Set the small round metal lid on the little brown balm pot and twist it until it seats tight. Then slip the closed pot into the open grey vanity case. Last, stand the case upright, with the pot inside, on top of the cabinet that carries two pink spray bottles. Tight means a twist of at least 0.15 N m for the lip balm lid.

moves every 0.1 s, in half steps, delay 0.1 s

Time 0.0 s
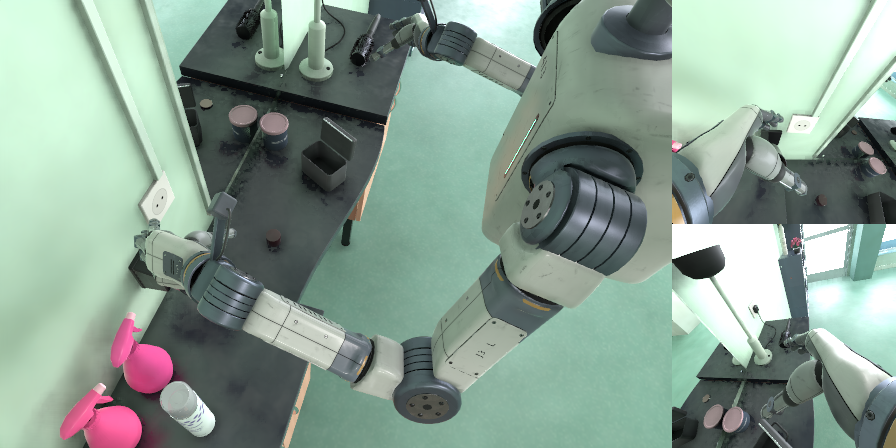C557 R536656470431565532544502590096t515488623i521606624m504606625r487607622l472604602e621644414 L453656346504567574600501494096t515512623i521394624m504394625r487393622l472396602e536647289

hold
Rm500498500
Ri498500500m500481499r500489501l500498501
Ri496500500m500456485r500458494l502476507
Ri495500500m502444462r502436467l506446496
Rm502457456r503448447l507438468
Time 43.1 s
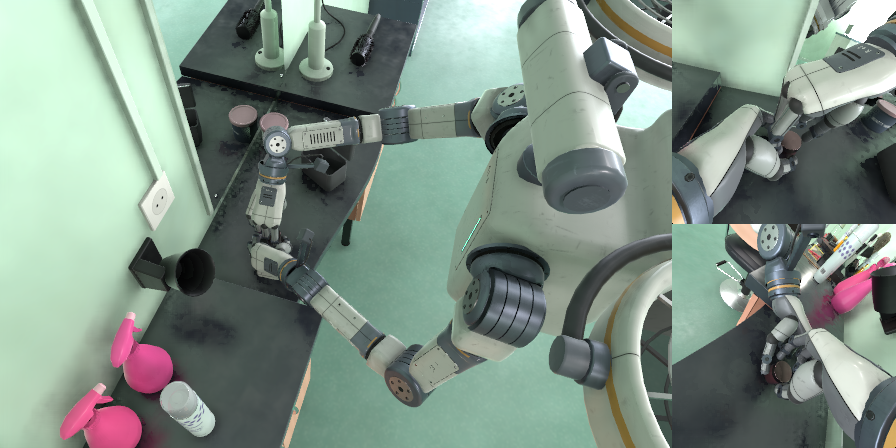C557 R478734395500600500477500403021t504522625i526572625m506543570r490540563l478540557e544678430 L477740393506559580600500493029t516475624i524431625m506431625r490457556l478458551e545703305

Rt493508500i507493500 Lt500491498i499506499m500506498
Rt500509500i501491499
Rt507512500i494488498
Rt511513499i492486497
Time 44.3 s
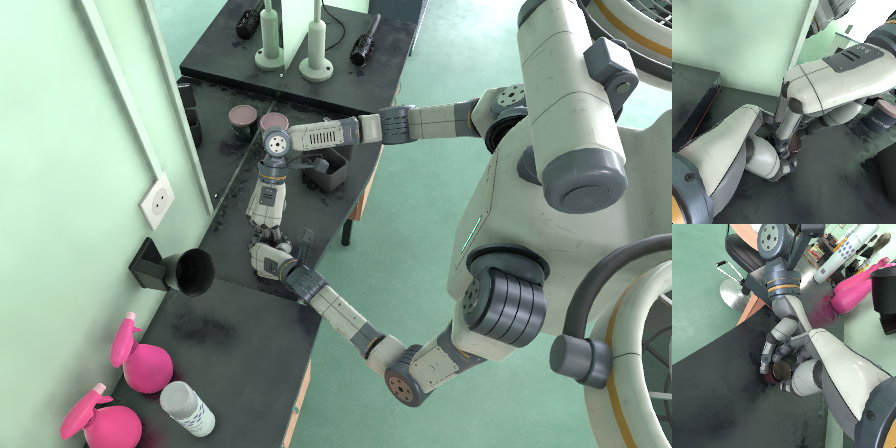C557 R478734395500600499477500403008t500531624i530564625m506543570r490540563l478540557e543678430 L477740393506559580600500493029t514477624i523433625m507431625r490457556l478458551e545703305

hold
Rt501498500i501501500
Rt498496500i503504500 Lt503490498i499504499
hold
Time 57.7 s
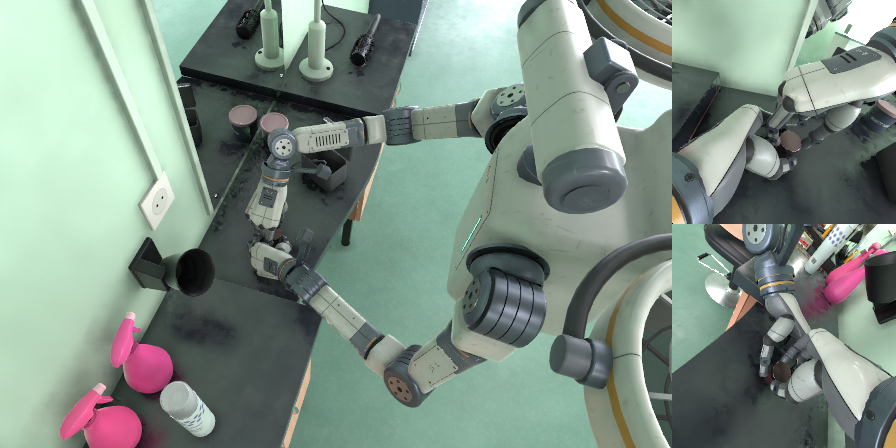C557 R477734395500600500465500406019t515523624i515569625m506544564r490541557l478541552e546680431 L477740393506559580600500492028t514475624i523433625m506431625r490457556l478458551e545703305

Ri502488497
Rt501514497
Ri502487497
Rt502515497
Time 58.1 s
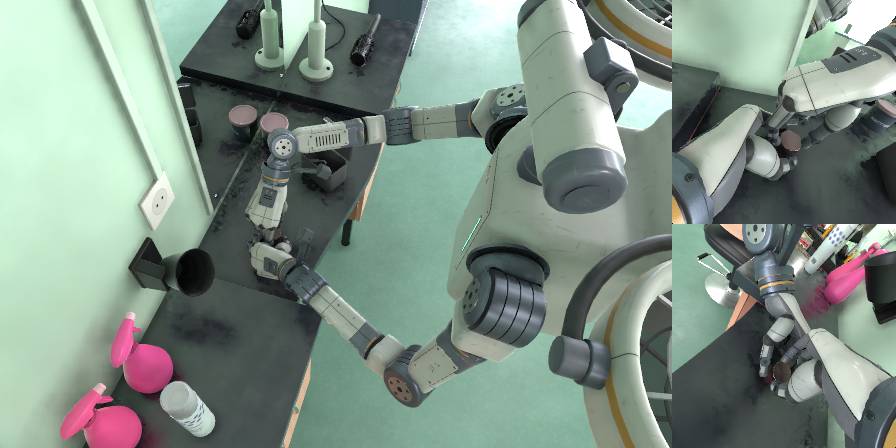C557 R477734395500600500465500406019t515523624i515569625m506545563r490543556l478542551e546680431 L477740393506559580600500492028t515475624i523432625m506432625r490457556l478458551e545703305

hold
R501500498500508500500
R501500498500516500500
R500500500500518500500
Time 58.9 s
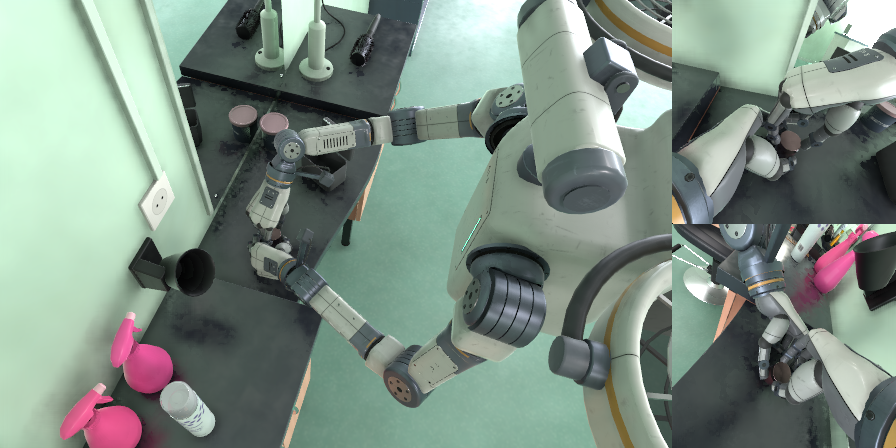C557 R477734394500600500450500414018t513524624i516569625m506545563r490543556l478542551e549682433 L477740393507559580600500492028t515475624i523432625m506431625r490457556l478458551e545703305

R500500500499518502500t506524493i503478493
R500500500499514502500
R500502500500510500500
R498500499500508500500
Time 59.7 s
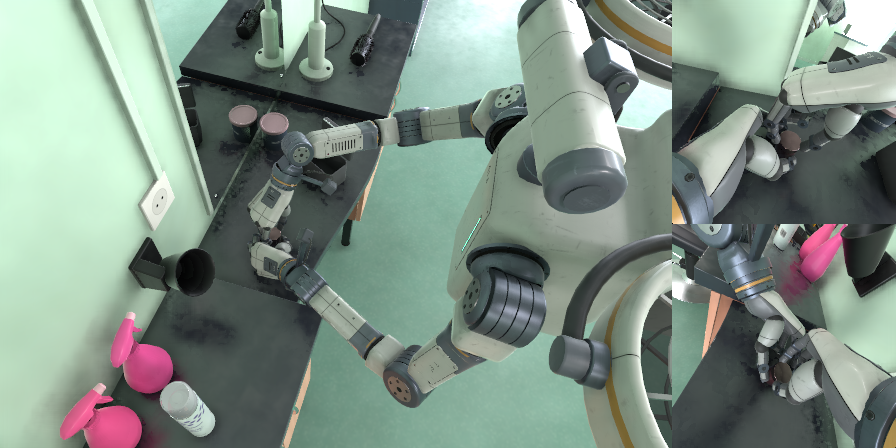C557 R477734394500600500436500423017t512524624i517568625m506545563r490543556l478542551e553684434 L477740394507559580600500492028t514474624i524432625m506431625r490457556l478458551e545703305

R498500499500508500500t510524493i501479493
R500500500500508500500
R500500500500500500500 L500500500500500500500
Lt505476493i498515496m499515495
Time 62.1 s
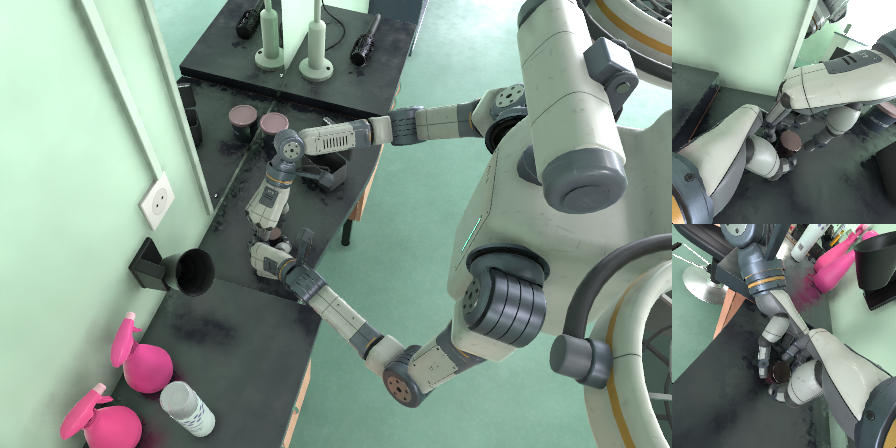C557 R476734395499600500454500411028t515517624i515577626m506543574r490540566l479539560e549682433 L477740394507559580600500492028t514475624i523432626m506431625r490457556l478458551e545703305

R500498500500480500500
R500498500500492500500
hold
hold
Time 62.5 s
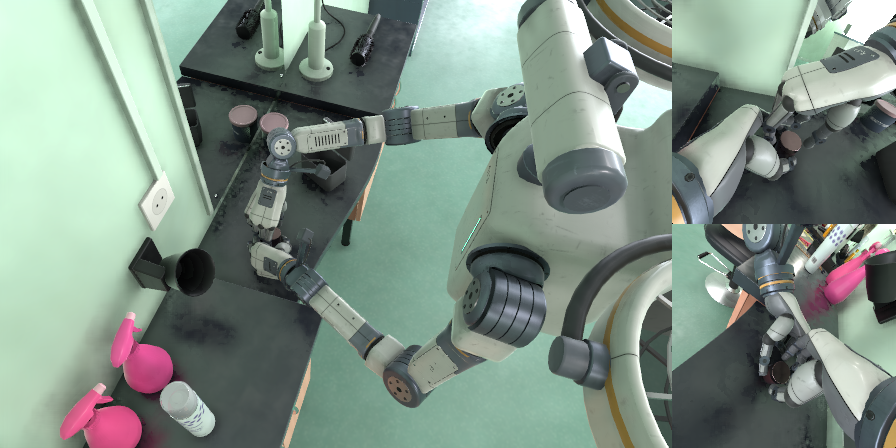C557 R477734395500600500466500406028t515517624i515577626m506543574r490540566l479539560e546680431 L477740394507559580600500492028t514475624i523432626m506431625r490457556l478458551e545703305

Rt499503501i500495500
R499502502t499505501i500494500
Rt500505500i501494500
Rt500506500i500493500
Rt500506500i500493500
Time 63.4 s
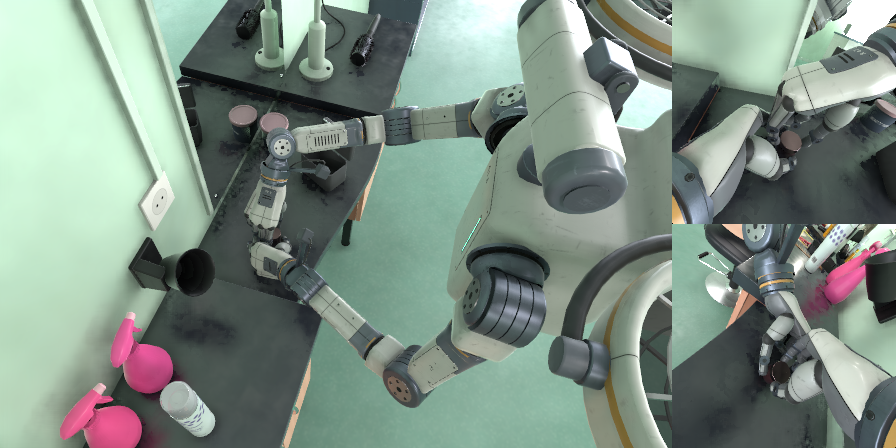C557 R476734395500600500466500406019t515522624i515570626m506543574r490540566l479539559e546680431 L477740394507559580600500492028t515475624i523432626m506431625r490457556l478458551e545703305

Ri503478493m500500497r500500497
Ri503477493m500500497r500500497l501501497
Rm500500497
Rm500500497r500500497
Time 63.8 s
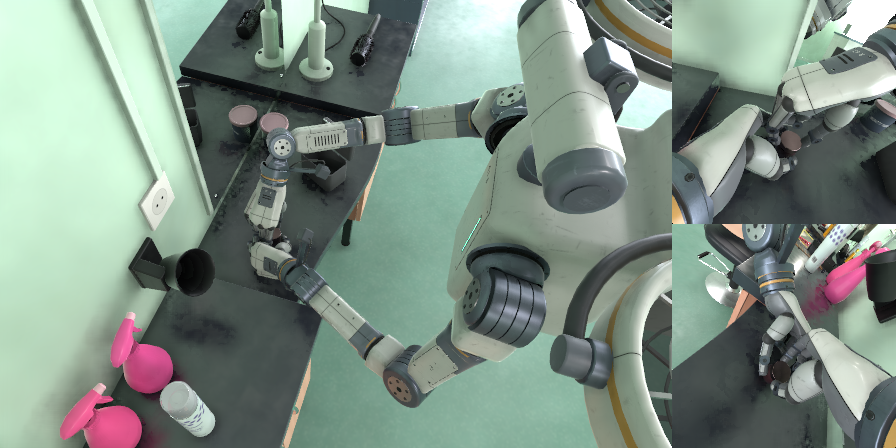C557 R476734395500600500466500406017t515524624i515569625m506544570r490540562l479539556e546680431 L477740394507559580600500492028t515475624i523432626m506431625r490457556l478458551e545703305

Rm500500497r500500497l500500498
hold
Rm500500497r500501498l500500498
hold
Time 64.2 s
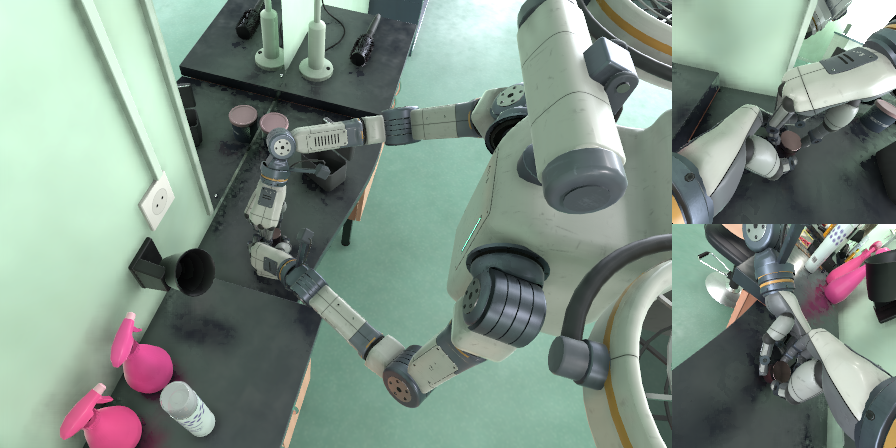C557 R476734395500600500466500406017t515524624i515569625m507544566r491540558l479540553e546680431 L477740394507559580600500492028t515475624i523432626m506431625r490457556l478458551e545703305

hold
Rm500501498r499501499l500501499
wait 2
R500498500500510500500r500501499l500501499
R500498500500520500500
R500500500499524502500
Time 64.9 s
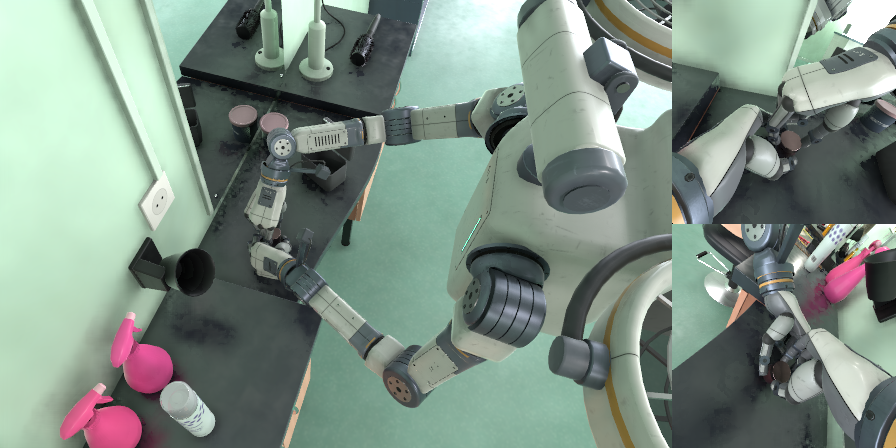C557 R476734395500600500461500408018t514524624i515569625m507545563r490542557l478541551e547680431 L477740394507559580600500492028t515475624i523432626m506431625r490457556l478458551e545703305

R500500500499522502500
R500500500500514500500
hold
Rt506522494r500501499
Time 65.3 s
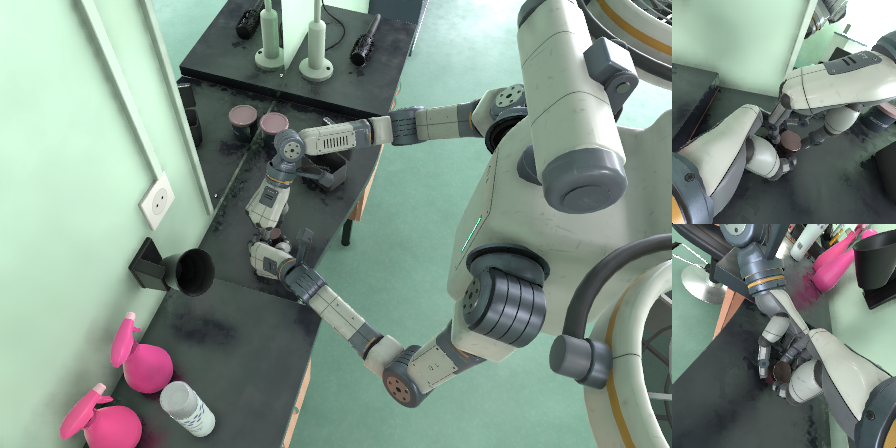C557 R477734395500600500450500413018t512524624i515569625m507545563r490542556l478542551e550682433 L477740394507559580600500491028t514475624i523432626m506431625r490457556l478458551e544703305

hold
hold
R498498499500506500500
R498498499500512500500t507522494
R500498500500516500500
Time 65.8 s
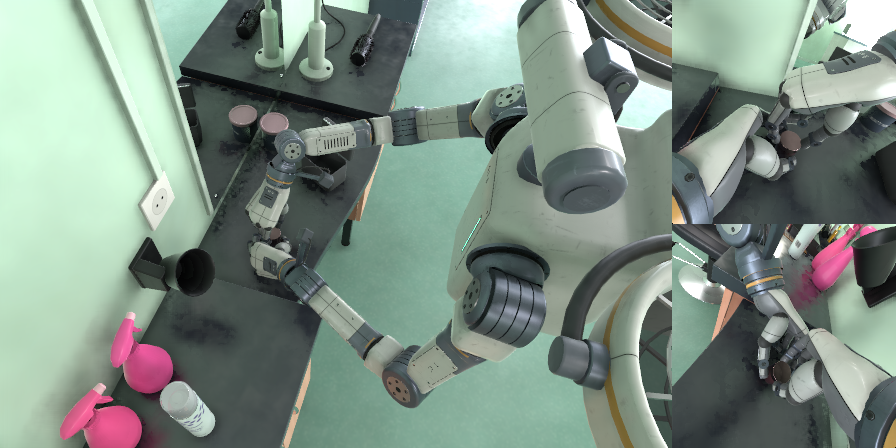C557 R476734395500600500448500415018t512524624i515569625m507545563r490543556l478542551e550682433 L477740394507559580600500491028t514475624i524432626m506431625r490457556l478458551e544703305

R499498502500514500500
R499500502499508502500
Rt508523494
R500498500500502500500 Lt506476493i498515495m500515495
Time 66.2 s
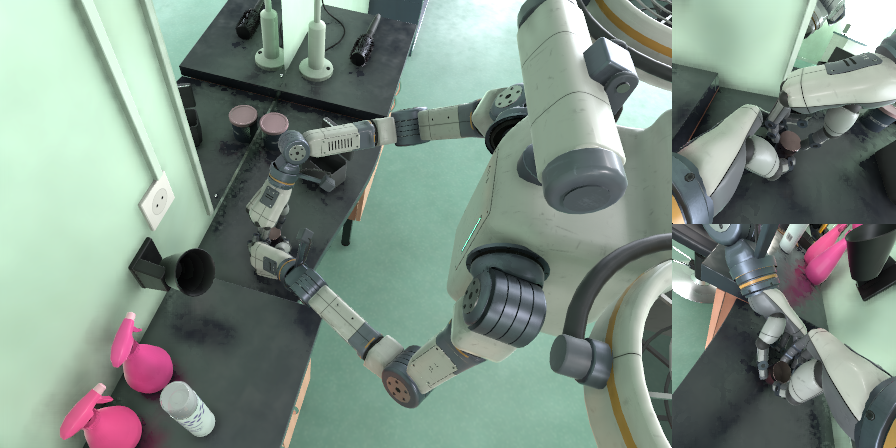C557 R477734395499600500442500419018t512524624i516569625m507545563r490543556l478542551e552683433 L477740394507559580600500491028t513474624i524432626m506430626r490457556l478458551e544703305

hold
hold
Rt509522494i502478493 Lt504482495i498511496m499511496
Ri502480493 Lt501494499i499504499m499504499
Rt509521495i502480494 Lt500501500i500499500m500499500
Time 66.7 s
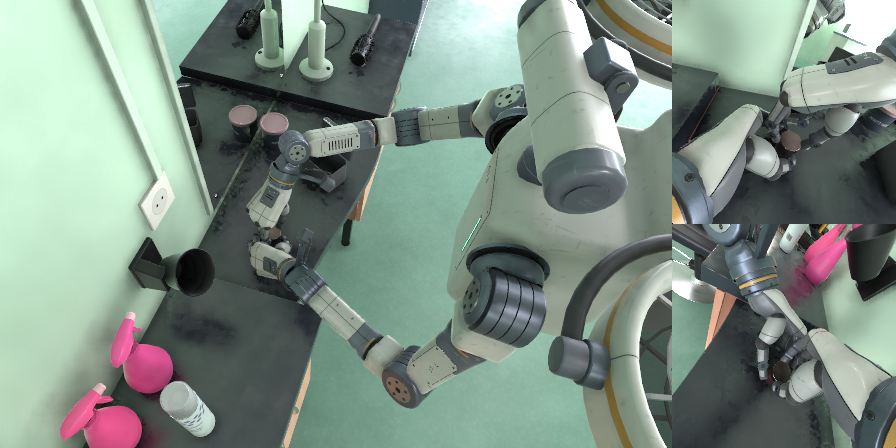C557 R477734395500600500442500419018t512524624i515568625m507545563r490543556l478542551e552683433 L477740394507559580600500491028t513475624i524432625m507430626r490457556l478458551e544703304

R499500502t509520495i503481495 Lt500503500i500497500m500497500
R499500502t505520495 Lt500504500i500495500m500495500
Rt501520495 Lt501512500i500487500m500488499r500502504l500501504
Rt499519495 Lt502512500i500490500m499492500r500501504l500501503
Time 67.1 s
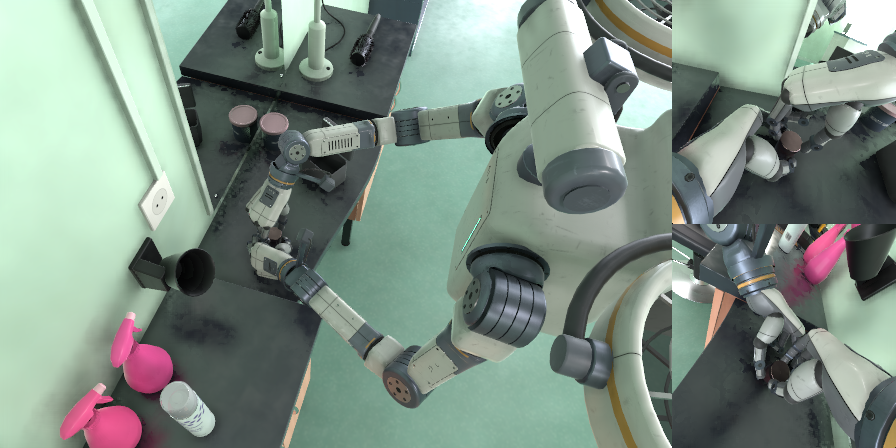C557 R476734395500600500441500419018t520524624i514569625m507545563r490543556l478542551e552683433 L477740393507559580600500491035t513478624i524429625m507427626r490457556l478458551e544703305

Lt502507500r500502507l501502506
Rt498518495 Li500499500l500501503
Lt500499500r500500504
L499496497r500500502l500500502
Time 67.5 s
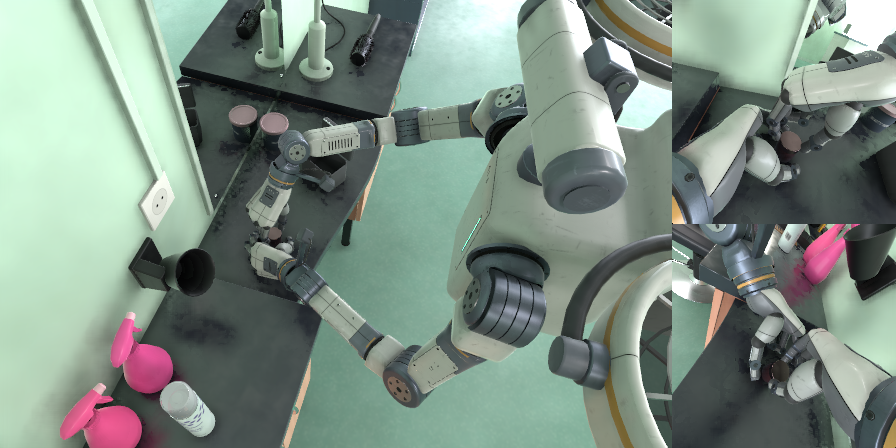C557 R476734395500600500441500419018t518524624i515569626m507545563r490543556l478542551e552683433 L477740393507559580600500492053t515488624i524419625m506419626r490460563l478461556e545703305

L500482478t500499500r500500502
R500496500 L500466455r500500502
R502472501 L500452432500498500500r500500502l501500502
R502444505 L503446418500494500500
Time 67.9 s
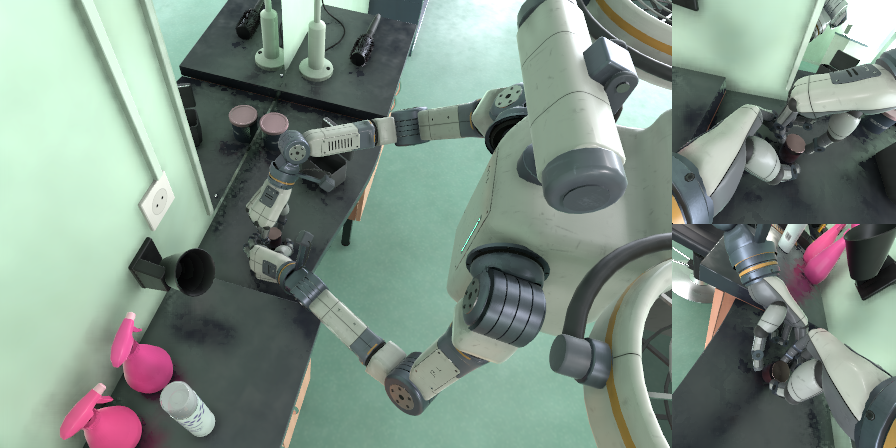C557 R476734395500600500441500419018t518524624i515569626m507545563r490543556l478542551e552683433 L477736389506559580600500492052t515487624i524420626m506419626r490459565l478461558e545703300

R512424524t499518495 L506446410500492500500
R523420547501502498500 L508448409500490500500
R533434570 L509448407500488500500
R539452579 L509450407502488501500
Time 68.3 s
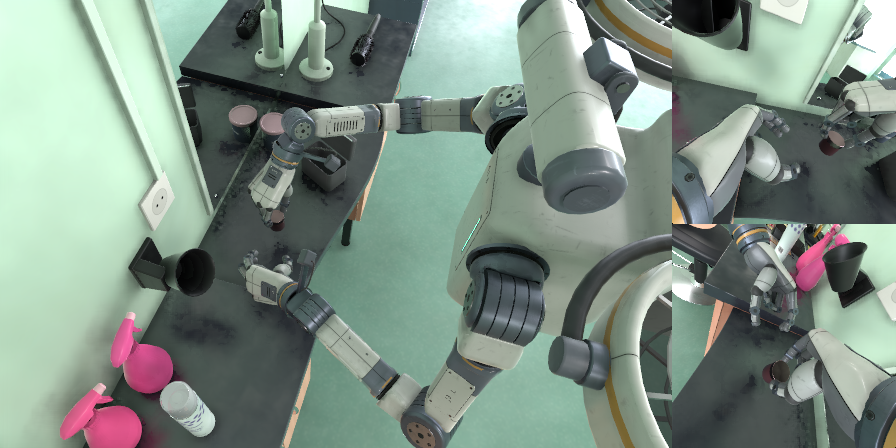C557 R480717402500600500441500420018t516524624i515569626m507545563r490543556l478542551e556677443 L477723367500560580600500499052t515487624i524420626m506419626r490459566l479461559e553699282

R536470574502508501500 L508450405502490501500
R529482558504518501500 L508450405501488498500
R520492537503526503500 L510450405501488498500
R514496526505534504500 L510450405500488500500
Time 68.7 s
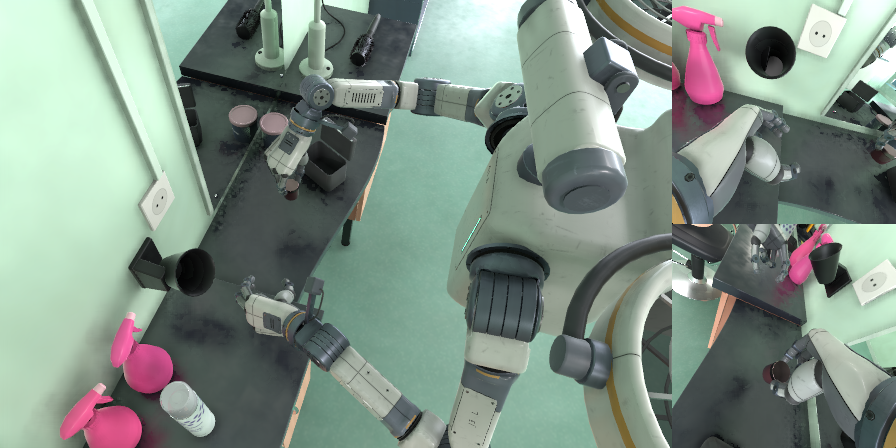C557 R487711415499600502436501424018t516524624i515569626m507545563r490543556l478542551e563674449 L479713349494559580600500507052t515487624i524420626m506419626r490459566l479461559e559693270

R510498519505536504500 L507450407500488500500
R510498519507536505500 L507450407502488501500
R509498521506536507500t499518495i503480494 L507452408502490501500
R509498521506538507500 L508452411500490500500
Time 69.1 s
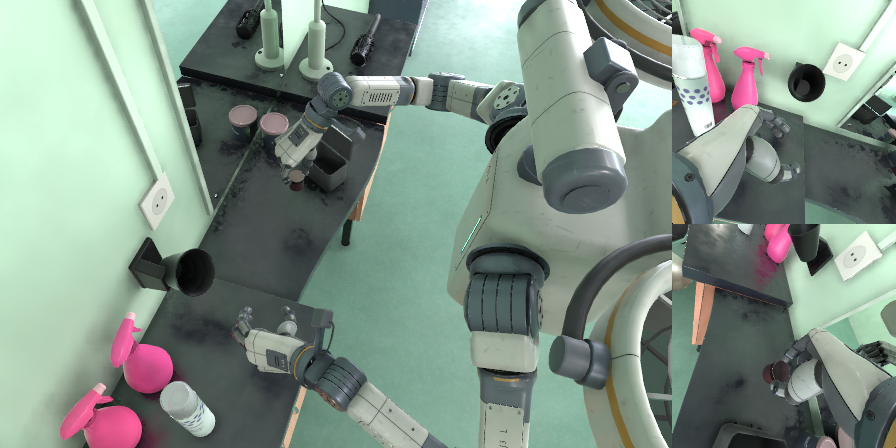C557 R489711420497600506418501443018t516524624i515569626m507545563r490543556l478542551e571674453 L480702329487559579599500516052t515487624i524420626m506419626r490459566l479461559e567679256

R510498519507536505500 L505460429500492500500
R511500521505536504500 L503472452500494500500
R511500521504536506500 L500486472500496500500
R511500523507536505500
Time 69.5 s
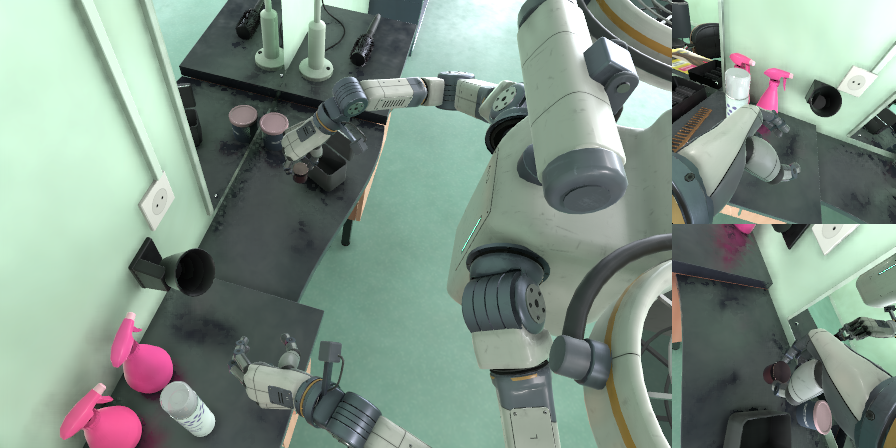C557 R492710425495599512406500467018t513524624i515569626m507545563r490543556l478542551e577674454 L481694314482560578598500522052t515487624i524420626m506419626r490459566l479461559e574667249

R511500523507538505500
R511500523506538507500
R512500524506536507500t503518495
R511500523507536505500e503506497
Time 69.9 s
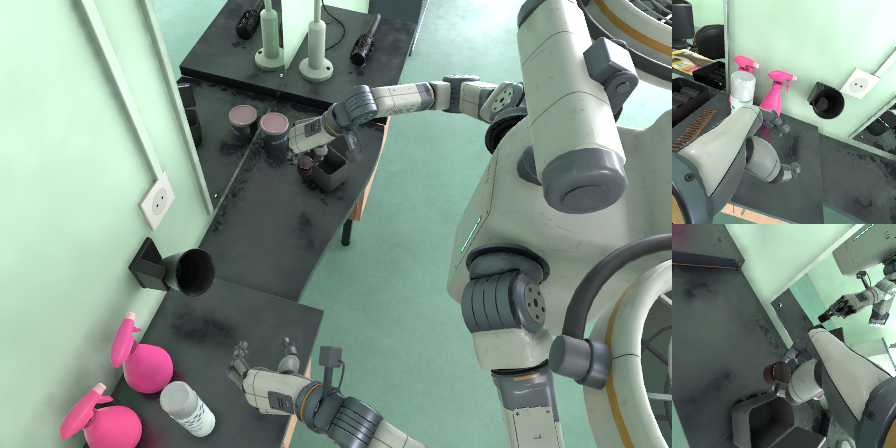C557 R494711430496598518400497494018t513524624i515569625m507545563r490543556l478542551e580676453 L481693313482559578597500523052t515487624i524420626m506419626r490459566l479461559e574666249

R511500521505536504500
R511500521505536504500
R511500523507538505500
R511500523507536505500
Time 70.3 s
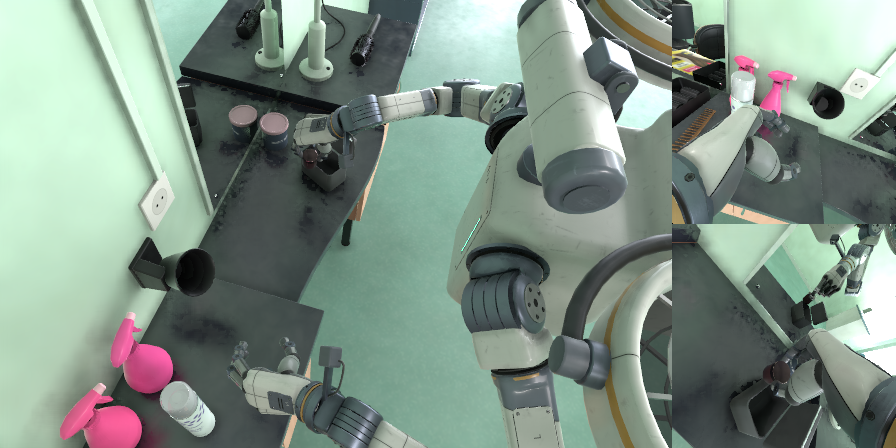C557 R497711436498597523403493521018t514523624i515569625m507545563r490543556l478542551e580678452 L481693313482559578597500523052t515487624i524420626m506419626r490459566l479461559e574666249

R511500523507536505500
R511500523507536505500
R511502523507536505500
R511502523507536505500
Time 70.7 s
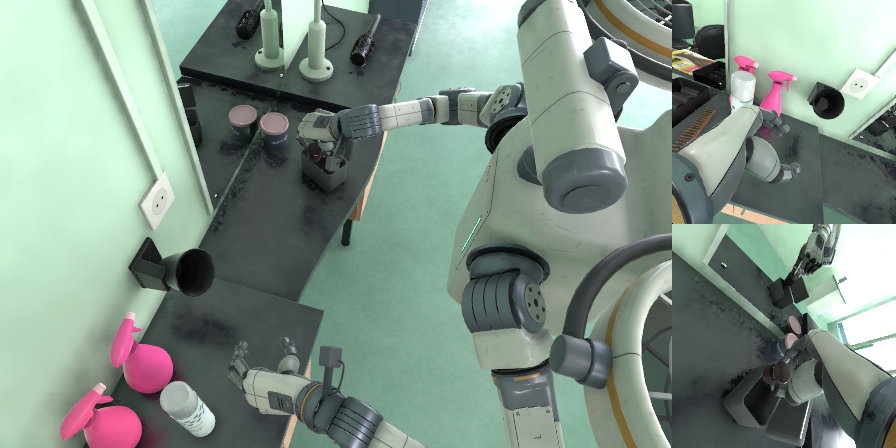C557 R499711441501596527412488546018t514523624i515569625m507545563r490543556l478542551e579682449 L481693313482559578597500523052t515487624i524420626m506419626r490459566l479461559e574666249

R511500521505534504500
R509498521505530504500
R505500515505522504500
R504500508503512503500
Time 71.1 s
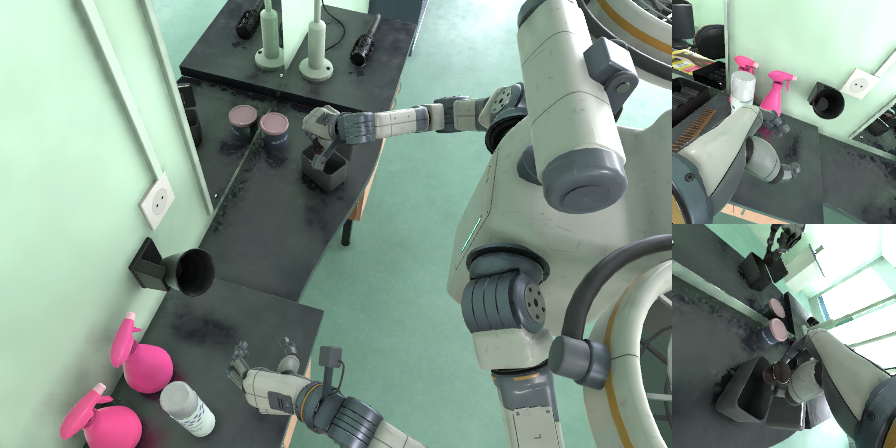C557 R502711446506595530427483567018t514523624i515569625m507545563r490543556l478542551e576684445 L481693313482559578597500523052t515487624i524420626m506419626r490459566l479461559e574666249

R501500503502506501500
hold
hold
hold
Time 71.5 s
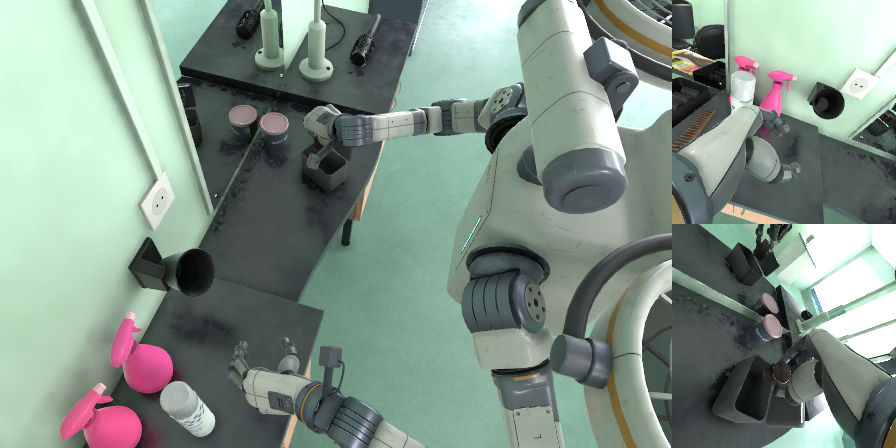C557 R502711447507595532432481571018t514523624i515569625m507545563r490543556l478542551e575685444 L481693313482559578597500523052t515487624i524420626m506419626r490459566l479461559e574666249

R500522500500498500500
R500548500
R499560502500498500500
R500562500
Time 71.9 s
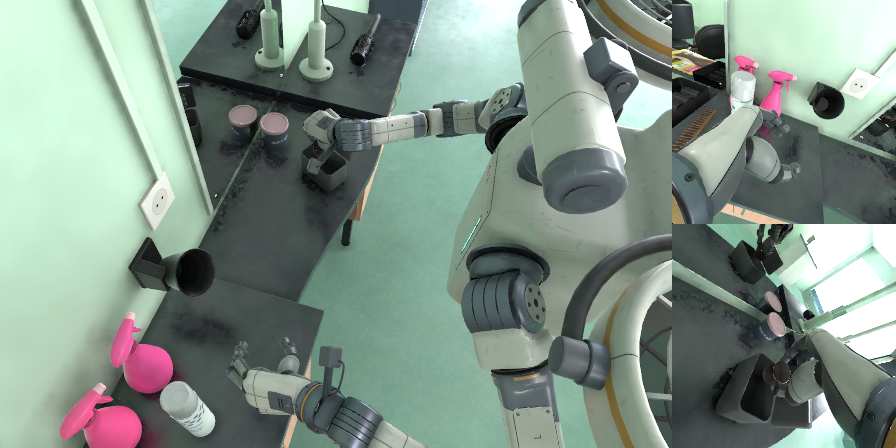C557 R503718447507595532431481570018t514523624i515569625m507545563r490543556l478542551e578687443 L481693313482559578597500523052t515487624i524420626m506419626r490459566l479461559e574666249

R501558498
R499546497e506506496
R498526499
R499508502
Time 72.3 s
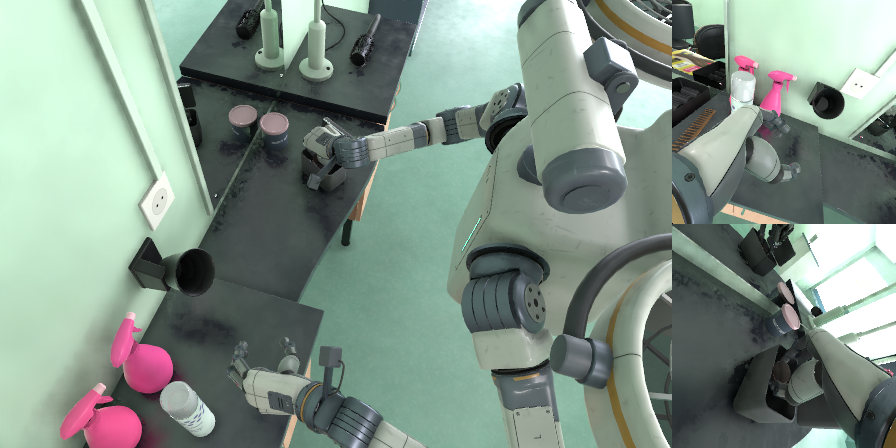C557 R503728447506595532431482570018t514523624i515569625m507545563r490543556l478542551e579689442 L481693313482559578597500523052t515487624i524420626m506419626r490459566l479461559e574666249

hold
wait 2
R500502500
R500506500
R500510500
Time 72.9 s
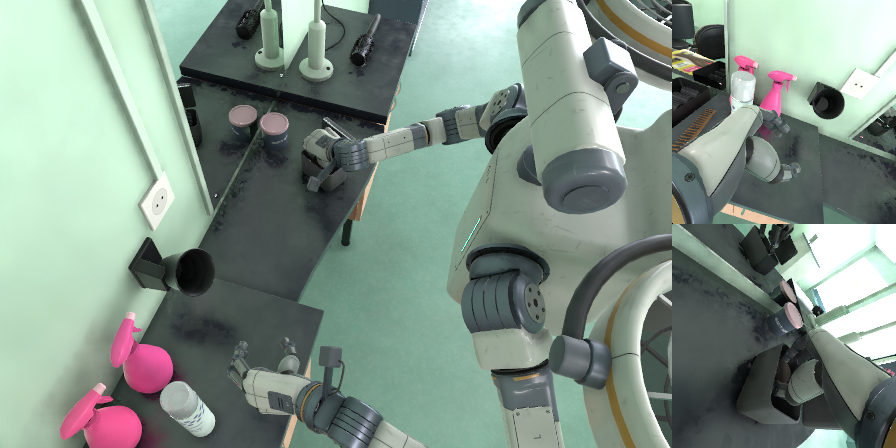C557 R502730447506595532431481570018t514523624i515569625m507545563r490543556l478542551e579689442 L481693313482559578597500523052t515487624i524420626m506419626r490459566l479461559e574666249

R500510500
R500510500
R500510500
R500508500
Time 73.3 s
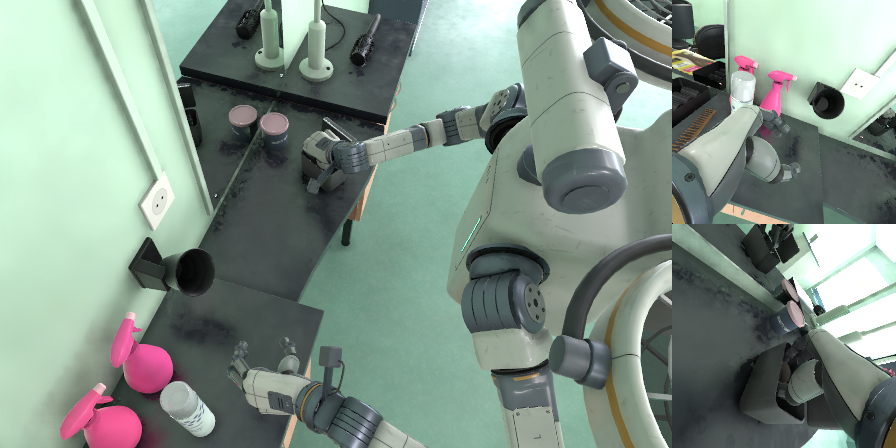C557 R502732447506595532431481570018t514523624i515569625m507545563r490543556l478542551e580689441 L481693313482559578597500523052t515487624i524420626m506419626r490459566l479461559e574666249

R500508500
R501508498
R501506498
R500500500
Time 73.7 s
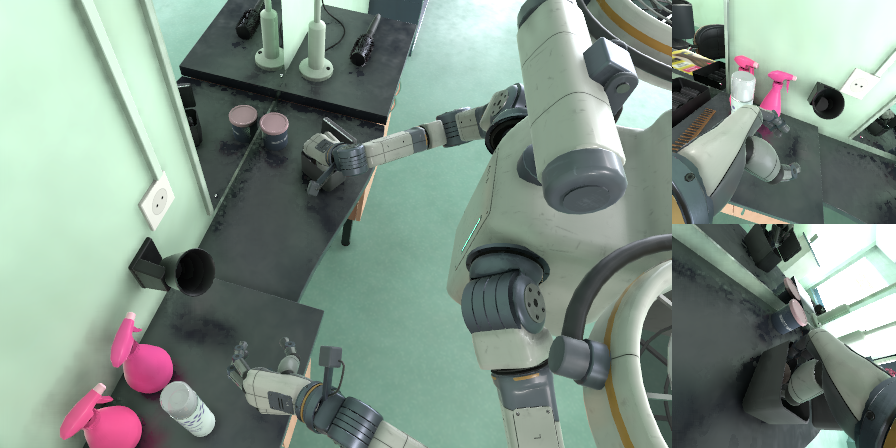C557 R502733447506595532431481570018t514524624i515569625m507545563r490543556l478542551e580690441 L481693313482559578597500523052t515487624i524420626m506419626r490459566l479461559e574666249

hold
hold
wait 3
Rt502517496i503482495
Rt501508499i501491498
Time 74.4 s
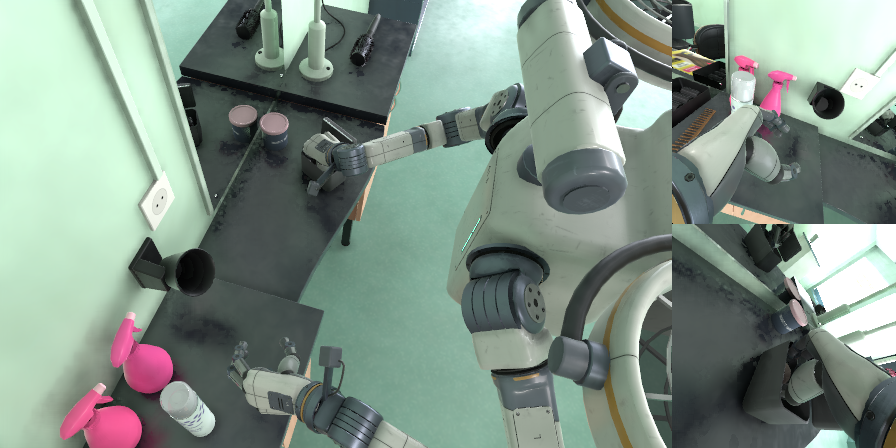C557 R502733447506595532431481570018t514523624i515569625m507545563r490543556l478542551e580689441 L481693313482559578597500523052t515487624i524420626m506419626r490459566l479461559e574666249

Rt500499500i500501500
Rt500498500i500502500
Rt500496500i500504500
Ri500504500
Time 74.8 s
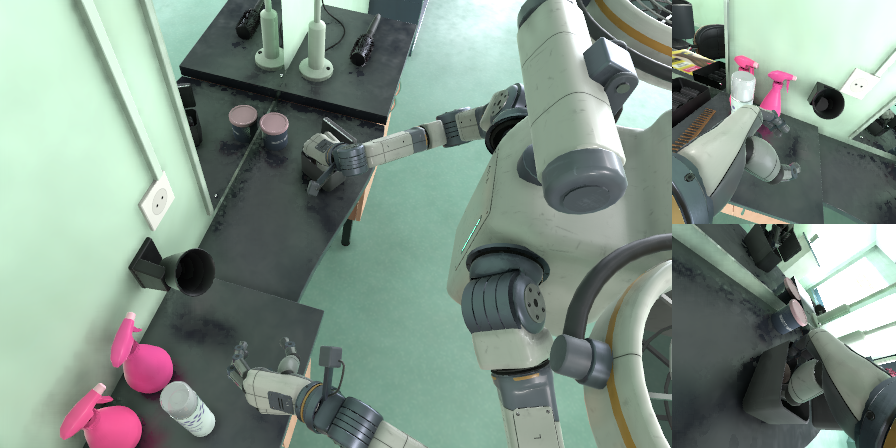C557 R502733447506595532431481570021t514522624i515571626m507545563r490543556l478542551e580689441 L481693313482559578597500523052t515487624i524420626m506419626r490459566l479461559e574666249

Ri500503500
Ri500502500m500500501r500500501
Rm500499505r500498504l500499503
R501484498t501500500m500500506r500499503
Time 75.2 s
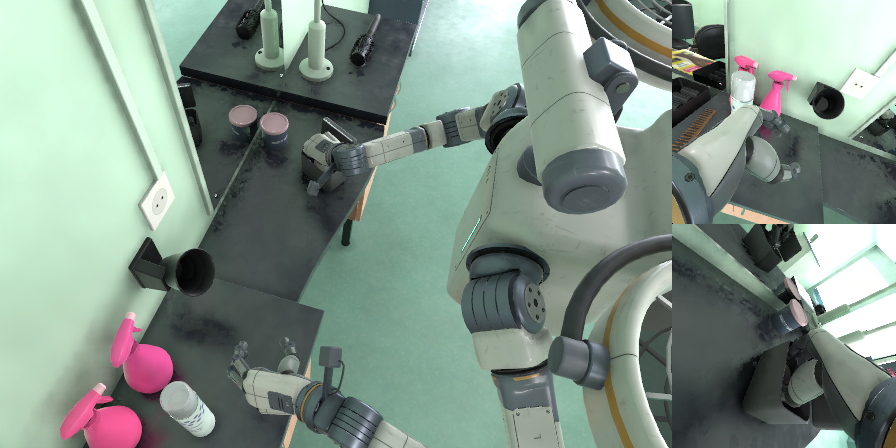C557 R502733447506595532431481570026t514519624i515575626m507545564r490543556l478542551e580689441 L481693313482559578597500523052t515487624i524420626m506419626r490459566l479461559e574666249

R500458500m500500506r500498506l501498506
R501434503m500500506l500499503
R501420503m500499505
R508432495498506506500r500500502l500500502
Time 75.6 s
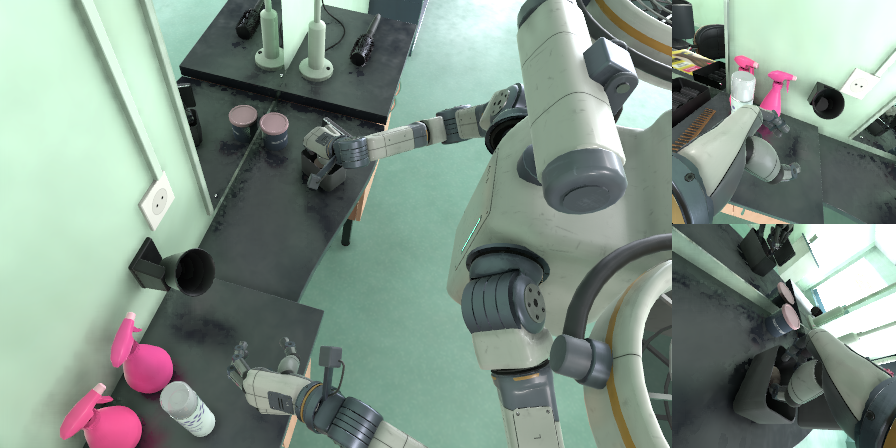C557 R503723447506595532431481570026t515519624i515575626m507544572r490540562l478540556e578687443 L481693313482559578597500523052t515487624i524420626m506419626r490459566l479461559e574666249

R518460487496516516500r500500502
R525488484496522522500
R529498481497524525500r500500502l500500502
R530502482496524526500r500500502e525514486
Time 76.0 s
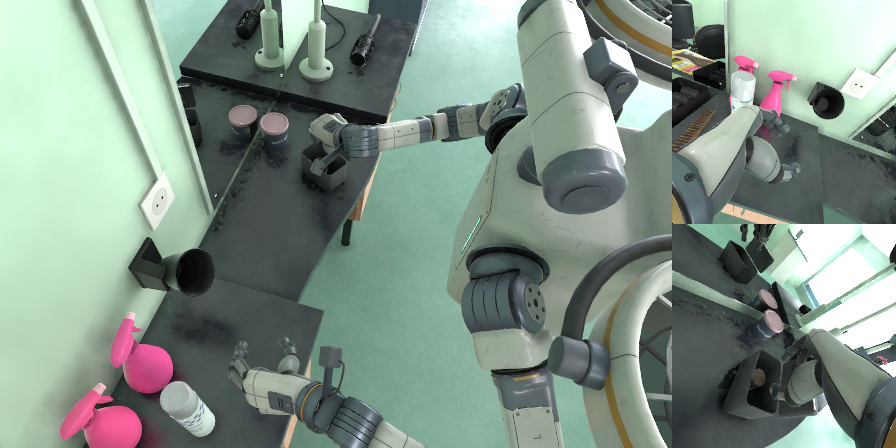C557 R506715444498596529442475578026t515519624i515575626m507543574r490540564l478539558e582689441 L481693313482559578597500523052t515487624i524420626m506419626r490459566l479461559e574666249

R529502479496524526500e525514486
R529502481496526526500l501500501
R529502479496526526500
R529502479496524526500
